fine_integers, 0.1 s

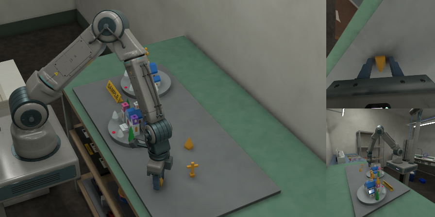R 407 -250 849, 0 0 -100, 67 74 0, 42. Base. Camera -89 -1307 2052, 35 71 -61, 90 -44 0
40669,-24980,84872,-11309,-29291,-35,4215,0,0,0

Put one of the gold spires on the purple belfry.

40671,-25020,84830,-11328,-29327,-7,512,5,2,1
